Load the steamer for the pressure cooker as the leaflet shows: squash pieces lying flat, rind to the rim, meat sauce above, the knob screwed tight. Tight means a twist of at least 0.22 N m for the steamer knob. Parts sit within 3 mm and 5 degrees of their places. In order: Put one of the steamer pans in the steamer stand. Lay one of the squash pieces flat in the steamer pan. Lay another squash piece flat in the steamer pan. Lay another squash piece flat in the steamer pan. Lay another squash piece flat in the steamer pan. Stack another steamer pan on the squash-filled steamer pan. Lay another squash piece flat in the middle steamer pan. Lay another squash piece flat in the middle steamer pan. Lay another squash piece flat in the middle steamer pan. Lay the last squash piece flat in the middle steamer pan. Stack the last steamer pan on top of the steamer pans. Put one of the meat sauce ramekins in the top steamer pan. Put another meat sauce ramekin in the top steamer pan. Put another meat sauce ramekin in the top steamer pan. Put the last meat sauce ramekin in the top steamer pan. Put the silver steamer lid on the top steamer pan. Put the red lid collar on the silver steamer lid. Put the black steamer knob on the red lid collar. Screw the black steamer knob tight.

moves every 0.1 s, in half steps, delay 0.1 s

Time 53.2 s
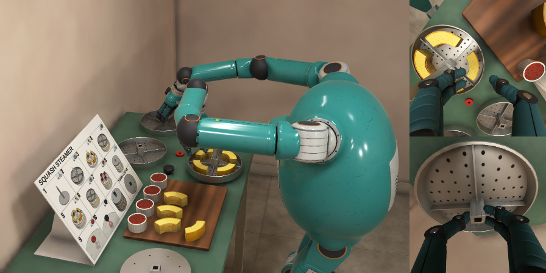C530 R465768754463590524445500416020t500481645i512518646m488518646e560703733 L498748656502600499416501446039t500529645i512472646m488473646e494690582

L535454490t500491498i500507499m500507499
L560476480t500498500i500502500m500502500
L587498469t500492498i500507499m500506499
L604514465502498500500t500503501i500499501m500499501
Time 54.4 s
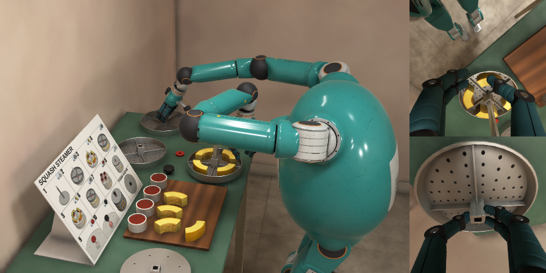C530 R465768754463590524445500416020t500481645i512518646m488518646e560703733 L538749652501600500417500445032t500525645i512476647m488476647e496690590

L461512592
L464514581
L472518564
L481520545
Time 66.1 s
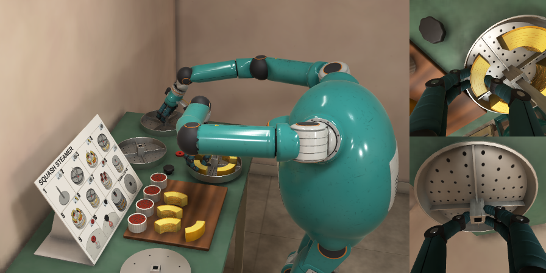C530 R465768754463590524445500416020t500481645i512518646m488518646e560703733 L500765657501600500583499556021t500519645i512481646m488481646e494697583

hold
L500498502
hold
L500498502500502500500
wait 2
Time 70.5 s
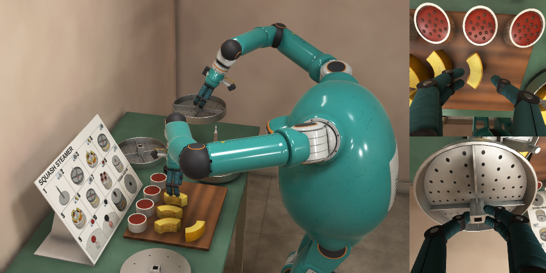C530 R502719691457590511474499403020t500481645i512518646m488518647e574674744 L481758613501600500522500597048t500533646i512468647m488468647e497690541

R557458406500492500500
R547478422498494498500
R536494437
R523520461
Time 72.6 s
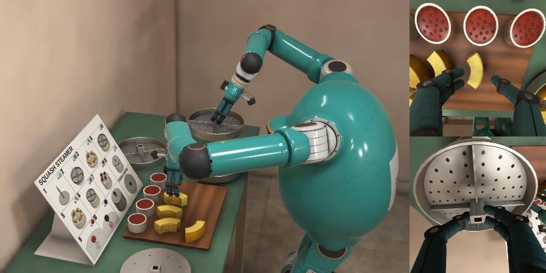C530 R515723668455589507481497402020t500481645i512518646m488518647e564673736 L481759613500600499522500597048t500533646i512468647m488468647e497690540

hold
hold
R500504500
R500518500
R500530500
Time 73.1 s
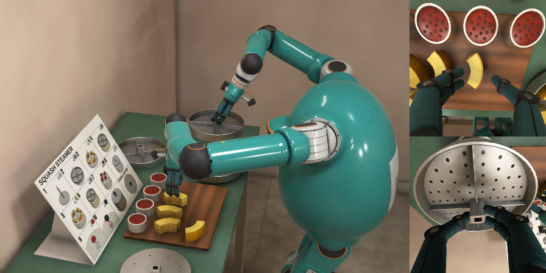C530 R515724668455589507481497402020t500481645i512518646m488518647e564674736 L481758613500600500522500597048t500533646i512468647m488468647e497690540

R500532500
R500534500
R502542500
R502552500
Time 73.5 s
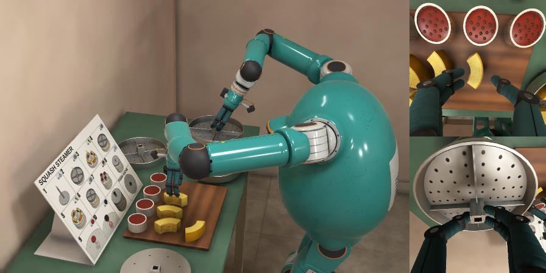C530 R515731668455589507481497402020t500481645i512518646m488518647e563678736 L481758613500600499522500597048t500533646i512468647m488468647e497690541

R500562500
R500564500
R500558502
R502548500
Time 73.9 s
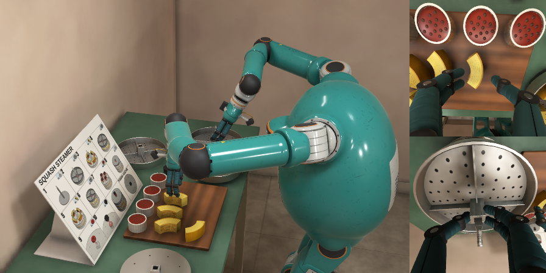C530 R515744668455589507481498402020t500481645i512518646m488518647e562687736 L481759613500600499522500597048t500533646i512468647m488468647e497690541

R502540500
R500528500
R500518500
R502510500
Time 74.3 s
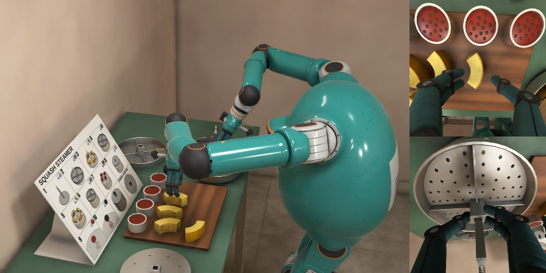C530 R515753668455589507481498402020t500481644i512518646m488518647e562693736 L481759613500600499522500597048t500533646i512468647m488468647e497690541

hold
hold
Rt500513495i500489496m500489496 L496506499502500500500t500494500i500505500m500505500
Rt500500501i500499500m500499500 L494512497
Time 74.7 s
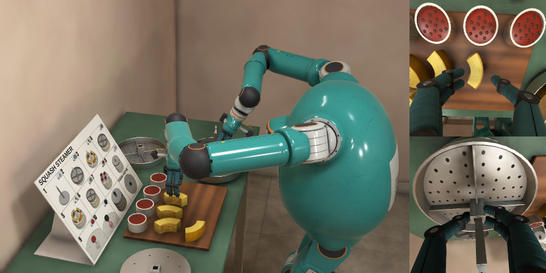C530 R515754668454589507481498402020t500481644i512518646m488518647e562694736 L481759613500600499522500597048t500533646i512468647m488468647e497690541

R500502500t500499500i500501500m500501500 L496520497t500494500i500505500m500505500
R502500502t500498500i500503500m500503500 L500526498t500494500i500505500m500505500
R504494501t500497499i500504500m500504500 L500522500t500494500i500505500m500505500
R510484499t500492500i500508500m500509500 L500512500t500494500i500505500m500505500
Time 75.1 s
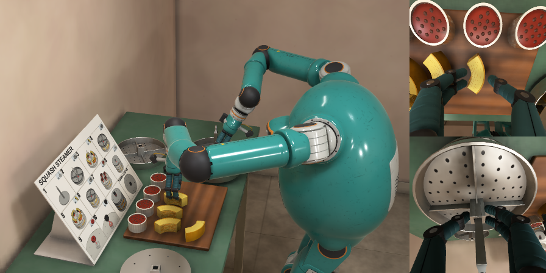C530 R515754668454589507481498402024t500479645i512520647m488520647e562694736 L480763612501600500522500597035t500526646i512474647m488474647e497692540

R516470498t500490501i500510500m500510500 Lt500494500i500505500m500505500
R522460497 Lt500499500i500505500m500505500
R522460497i500504500 Lt500497499i500502499m500501499
R518468498m500501500 Lt500493497i500505498m500504498
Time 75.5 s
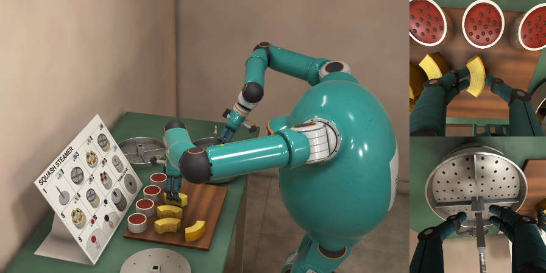C530 R519748668454589507481497402043t500470646i512530647m488530647e562690736 L480764612500600500522500597026t500521646i512478647m488478647e497692540

R512478499 Lt500488496i500507498m500506498
R508486499 Lt500488496i500508498m500508498
R504492500
Li500509497
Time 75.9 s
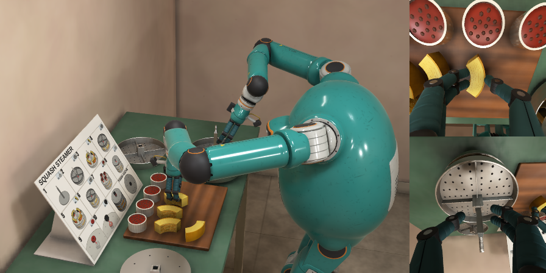C530 R522743667454589507481497402045t500469646i512531647m488531647e563687737 L480764612501600500522500597024t500520645i512478647m488478646e497693540

hold
hold
hold
R498488500
R492480501 L500498500
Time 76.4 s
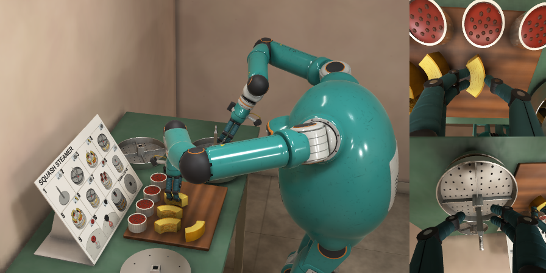C530 R522743667455589507481497402045t500469646i512531647m488531647e563686737 L480764612501600500522500597024t500520645i512479646m488478646e497693540

R470480506500498502500 L500486500
R447488509500494502500 L500472502500498500500
R419496514500482502500 L504454516
R400504519500472504500 L508442533500494500500
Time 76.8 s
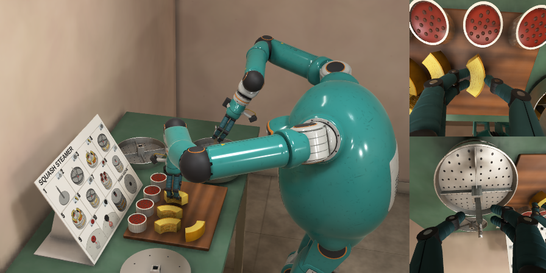C530 R515739669454588506483498402045t500468646i512531647m488531647e563684737 L480761612501600500522500598024t500520645i512479646m488478646e497691540

R388508524501464506500 L518440564500482500500
R385510528501460508500e502510504 L528448591500470500500
R388512538501458508500 L533454607498462500500
R391512546501458508500 L536460612498456500500
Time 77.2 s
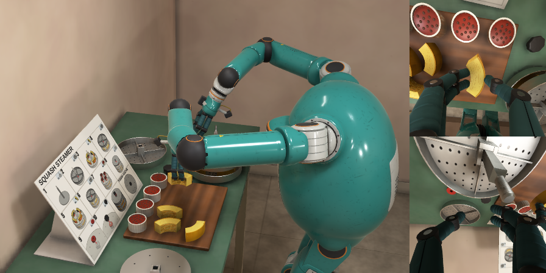C530 R492740673451587495508498400045t500468646i512531647m488531647e564686738 L484749625500600501509499600024t500520645i512479646m488478646e494687550

R394510554499458510500 L536464614500454500500
R395512559499458510500 L536466612500454500500
R401514563499462508500 L536468610500454500500
R411516561499466506500 L536472608500456500500
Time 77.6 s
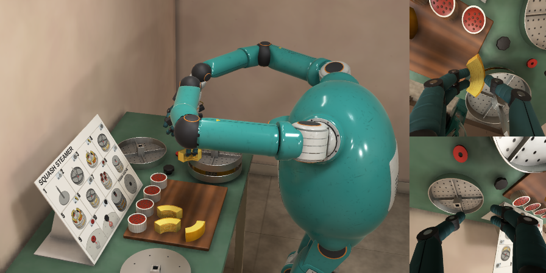C530 R470743685451585479538499408045t500468646i512531647m488531647e562691736 L493741649500600499476501597024t500520645i512479646m488478646e493684575

R424522554499476506500 L533478607502460500500
R439532544499488504500 L531482603502464502500
R461544527500494502500 L529494589500476502500
R481548512 L523508572500488502500
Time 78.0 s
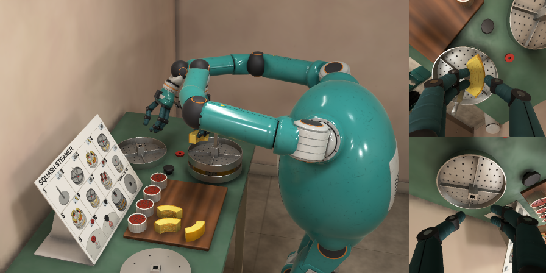C530 R453748696453583469554499416045t500468646i512531647m488531647e554698727 L500736672501600499448501585024t500520645i512479646m488478646e498682598

R493540505 L516528546
R498524500 L507542523
R500510498 L501538506502500500500
L500526500
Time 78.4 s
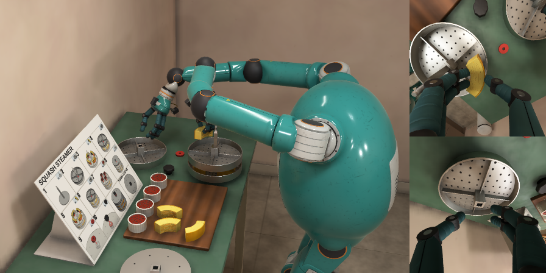C530 R451755698453583469555500417045t500468646i512531647m488531647e552703724 L504741683500600499443501582024t500520645i512479646m488478646e504684609

R500502500 L500512500
L500506500
L500502500
hold
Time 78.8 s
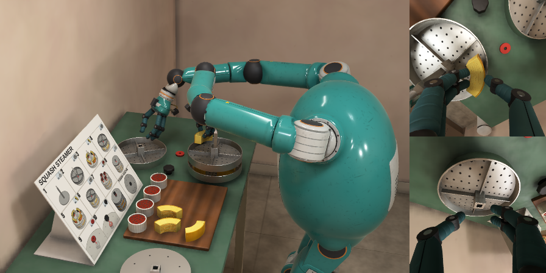C530 R451756698453583469555500417045t500468646i512531647m488531647e552703724 L504745683501600499443501582024t500520645i512479646m488478646e504686609

R500500498
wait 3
L502508498500500498500
L503518496
L503526494498500498500
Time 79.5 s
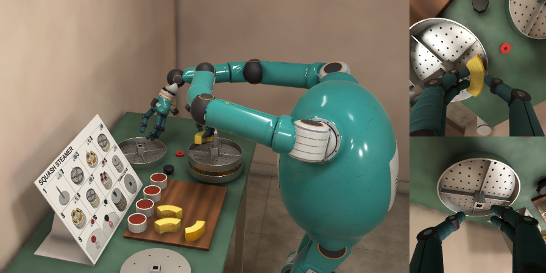C530 R451756698453583469555500417045t500468646i512531647m488531647e552703724 L505746683501600499443501582024t500520645i512479646m488478646e503687609

L501526496
L502524498
L502518498
L502512500
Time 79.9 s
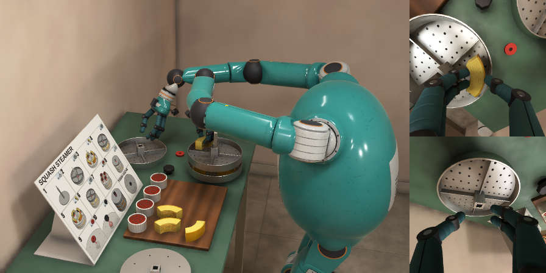C530 R451756698453583469555500417045t500468646i512531647m488531647e552703724 L505751682502600498443502582024t500520645i512479646m488478646e503690608

L500506500
hold
hold
Lt500492497i500506498m500507498
L500498500t500497499i500502499m500502499
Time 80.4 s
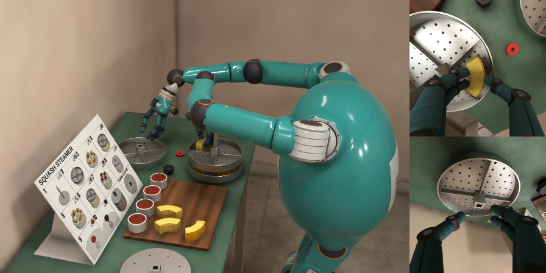C530 R451756698453583469555500417045t500468646i512531647m488531647e552703724 L505753682502600498443502582024t500520645i512479646m488478646e503691608

L500496500t500501500i500499500m500499500
L500492500t500502500i500498500m500498500
L498484502t500503500i500497500m500497500
L496474502t500504500i500496500m500496500
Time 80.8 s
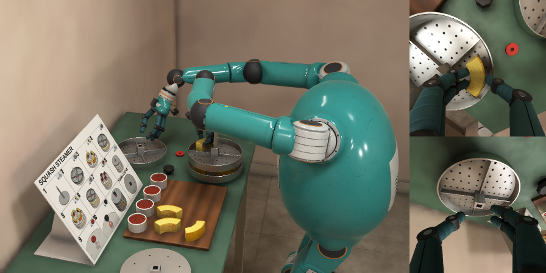C530 R451756698453583469555500417045t500468646i512531647m488531647e552703724 L505752682502600498443502582028t500522646i512477647m488477647e503690608

L490464497t500511500i500491500m500491500
L478460487i500493500m500493500
L459472465
L446490442500498498500
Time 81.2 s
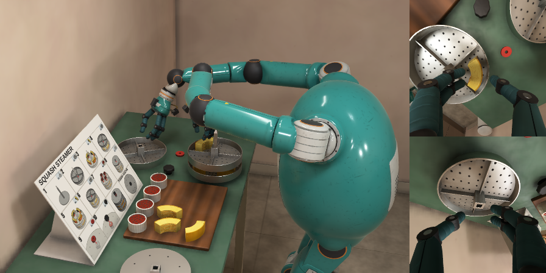C530 R451756698453583469555500417045t500468646i512531647m488531647e552703724 L502744680502600499443502582046t500532646i512469647m488469647e503686607

L445504418500496498500
L452510403500496500500
L468516391500494500500
L483518383500494500500
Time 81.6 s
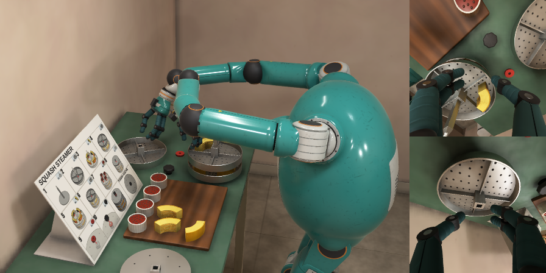C530 R451756698453583469555500417045t500468646i512531647m488531647e552703724 L490745662502600499441502581048t500533646i512468647m488468647e496686591

L495518380500494500500
L503516381500494500500
L509516382500492498500
L511516380500492498500
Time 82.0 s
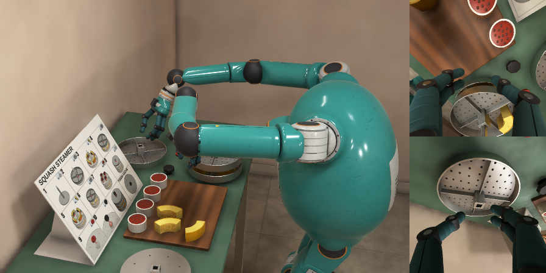C530 R451756698453583469555500417045t500468646i512531647m488531647e552703724 L489749636501600500437501578048t500533646i512468647m488468647e492687565

L513518381500494498500
L515518381500494500500e536486387
L515516381500494500500
L515516381500494500500
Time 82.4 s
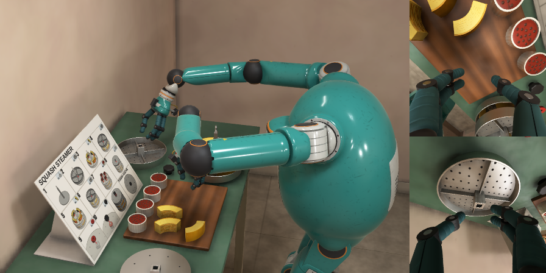C530 R451756698453583469555500417045t500468646i512531647m488531647e552703724 L491753610500600501433500574048t500533646i512468647m488468647e497686539

L515516381500492498500
L516516385498494498500
L515514397498496500500
L513512412
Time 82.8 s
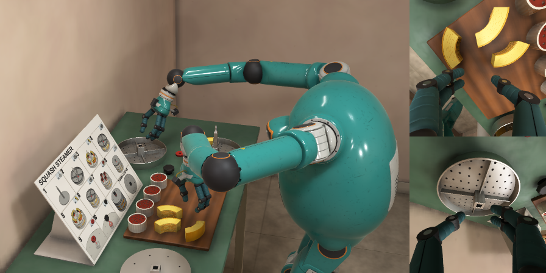C530 R451756698453583469555500417045t500468646i512531647m488531647e552703724 L494756585501600500430500571048t500533646i512468647m488468647e511682516

L509510428500498500500
L507508445
L505504463
L501502480
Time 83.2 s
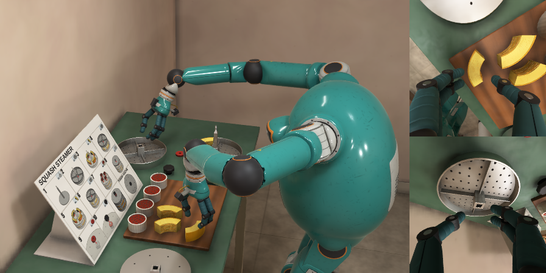C530 R451756698453583469555500417045t500468646i512531647m488531647e552703724 L496758570500600500429500570048t500533646i512468647m488468647e523677505

L501502490
hold
hold
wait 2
L502508502t500495500i500505500m500505500
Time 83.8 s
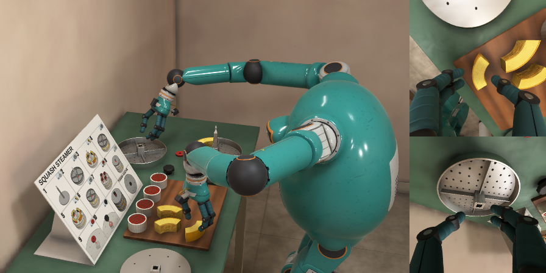C530 R451756698453583469555500417045t500468646i512531647m488531647e552703724 L496758568500600500429500570048t500533646i512468647m488468647e525676504

L502518502
L502524502t500495500i500505500m500505500
L500526500t500495500i500505500m500505500
L500522500t500495500i500505500m500505500
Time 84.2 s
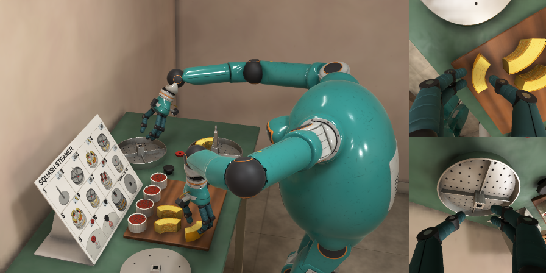C530 R451756698453583469555500417045t500468646i512531647m488531647e552703724 L497762569500600500429500570038t500528646i512473647m488473647e524677504

L500512500t500495500i500505500m500505500
Lt500495500i500505500m500505500
L500502500t500495500i500505500m500505500
Lt500495500i500505500m500505500
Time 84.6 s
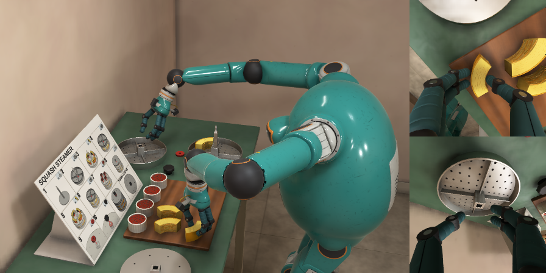C530 R451756698453583469555500417045t500468646i512531647m488531647e552703724 L497765569500600500429500570026t500522646i512479647m488479647e524679504

Lt500497500i500505500m500505500
Lt500497499i500502499m500502499
Lt500493497i500504498m500504498
L500500500t500489495i500507497m500507497
Lt500489495i500508497m500508497
L500498500t500490496i500509497
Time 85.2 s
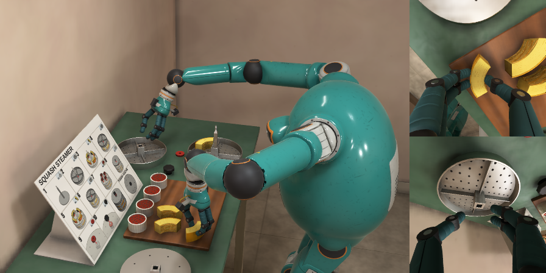C530 R451756698453583469555500417045t500468646i512531647m488531647e552703724 L497765569500600500429500570021t500519645i512481646m488481646e524679505

L500488500t500490497
L501474506
L510464529
L519460556500502500500
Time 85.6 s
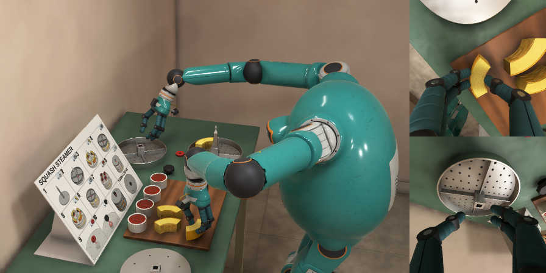C530 R451756698453583469555500417045t500468646i512531647m488531647e552703724 L497762569500600500429500570021t500519645i512481646m488481646e524678504

L528462583500506498500e447508545
L533462605500508500500e428514569
L538466614500508500500e422518582
L539468616500508500500e422520600
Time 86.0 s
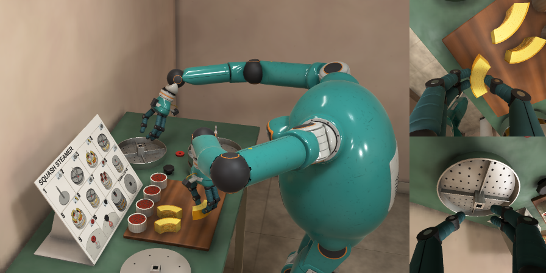C530 R451756698453583469555500417045t500468646i512531647m488531647e552703724 L502754586500600500431500573021t500519645i512481646m488481646e514679514

L539470618500510500500e426516614
L539472618500510498500e437510623
L539474618500510498500e450504629
L539474618502510500500e462498632
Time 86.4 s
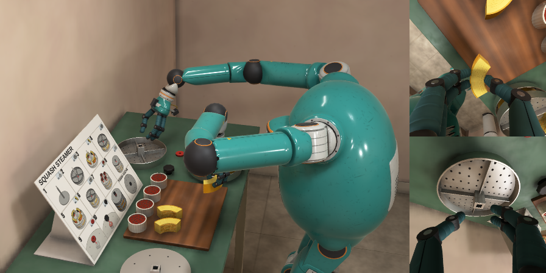C530 R451756698453583469555500417045t500468646i512531647m488531647e552703723 L511747611500600500437500577021t500519645i512481646m488481646e498683538

L539478616502510500500
L536478612500508500500
L533482601500506502500
L529492585502504500500
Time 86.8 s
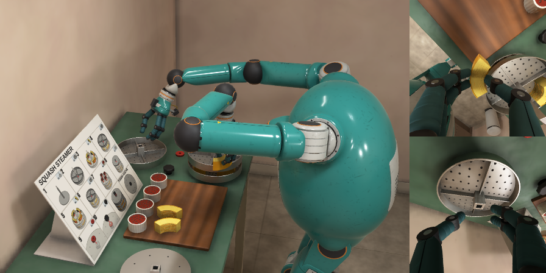C530 R451756698453583469555500417045t500468646i512531647m488531647e552703724 L520742636501600500442501582021t500519645i512481646m488481646e493682567

L522506562
L513516541
L506520519
L501516506
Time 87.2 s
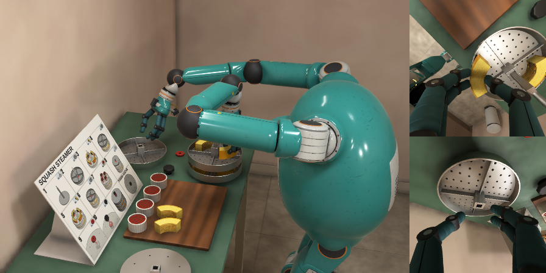C530 R451756698453583469555500417045t500468646i512531647m488531647e552703723 L525742651501600500444501583021t500519645i512481646m488481646e494683583

L500510500
L500506500
hold
L500500500
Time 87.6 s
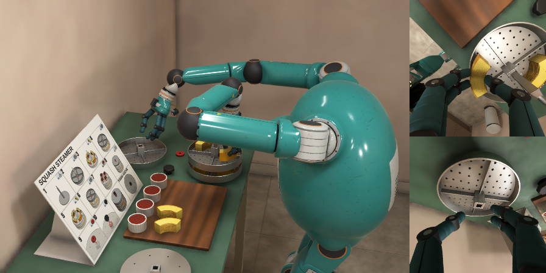C530 R451756698453583469555500417045t500468646i512531647m488531647e552703723 L526745652501600500444500583021t500519645i512481646m488481646e494685583

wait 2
L496508502
L493518505498502502500
L491526505
L493528505498502500500
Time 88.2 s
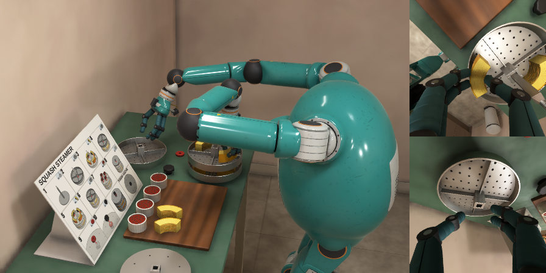C530 R451756698453583469555500417045t500468646i512531647m488531647e552703723 L525747652500600500444500583021t500519645i512481646m488481646e494686584

L496524502
L498518500
L500512500
hold
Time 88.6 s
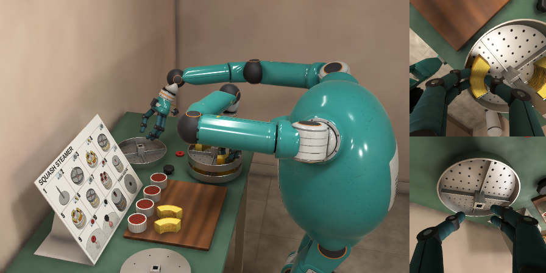C530 R451756698453583469555500417045t500468646i512531647m488531647e552703723 L524752653500600499445501583021t500519645i512481646m488481646e494689585

L500502500
L500502500
hold
hold
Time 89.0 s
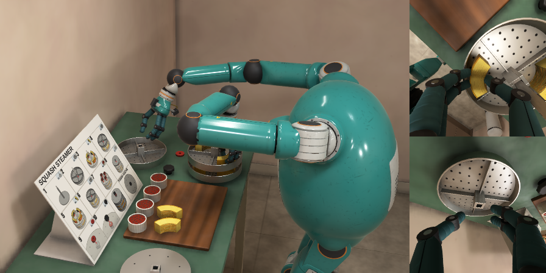C530 R451756698453583469555500417045t500468646i512531647m488531647e552703723 L524753653500600499445501583021t500519645i512481646m488481646e494690585

Lt500492497i500506498m500506498
L500498500t500497499i500502499m500502499
L500494500t500501500i500499500m500499500
L500492500t500502500i500498500m500498500
L502482498t500503500i500497500m500497500
L501474494t500504500i500496500m500496500
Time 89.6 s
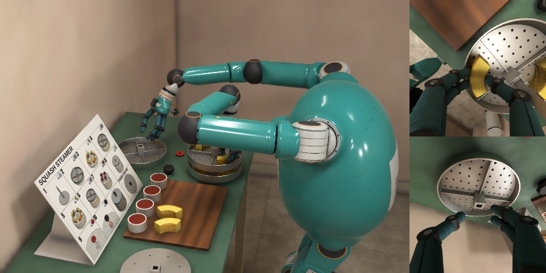C530 R451756698453583469555500417045t500468646i512531647m488531647e552703723 L524752653500600499445501583024t500521645i512480646m488480646e494689585

L492468481t500511500i500490500m500490500
L477472463500504500500i500491500m500491500
L458486439500514500500i500493500m500493500
L440502419500524500500
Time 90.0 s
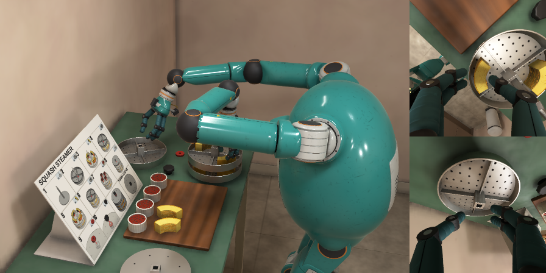C530 R451756698453583469555500417045t500468646i512531647m488531647e552703723 L522746649500600499446500584041t500530645i512472647m488472646e493685579

L426514408500532500500
L422520405500538500500e510500388
L424524405498540500500
L424524407498542500500
